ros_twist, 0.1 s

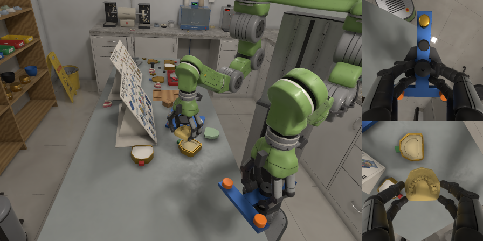R 443 -196 178, 0 -1 -100, -7 100 -1, 71, tips 19 -44 147, 18 43 147, -18 41 146, -18 -41 146. L 609 184 282, 0 0 -100, 35 94 0, 25, tips 18 21 146, 18 -21 145, -18 -21 145, -18 20 145. Base. Camera 1027 278 710, -64 -54 -54, -67 74 5

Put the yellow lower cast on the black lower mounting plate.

right_twist: {linear: {x: 0.000, y: 0.000, z: 0.000}, angular: {x: 0.00, y: 0.00, z: 0.00}}
right_gripper: {position: 0.056}
right_thumb: {thumb_x: 0.000, thumb_y: 0.000, thumb_z: 0.000}
right_index: {index_x: 0.000, index_y: 0.000, index_z: 0.000}
right_middle: {middle_x: 0.000, middle_y: 0.000, middle_z: 0.000}
right_ring: {ring_x: 0.000, ring_y: 0.000, ring_z: 0.000}
left_twist: {linear: {x: 0.000, y: 0.000, z: 0.000}, angular: {x: 0.00, y: 0.00, z: 0.00}}
left_gripper: {position: 0.011}
left_thumb: {thumb_x: 0.000, thumb_y: 0.000, thumb_z: 0.000}
left_index: {index_x: 0.000, index_y: 0.000, index_z: 0.000}
left_middle: {middle_x: 0.000, middle_y: 0.000, middle_z: 0.000}
left_ring: {ring_x: 0.000, ring_y: 0.000, ring_z: 0.000}
cmd_vel: {linear: {x: -0.026, y: -0.010}, angular: {z: -0.12}}
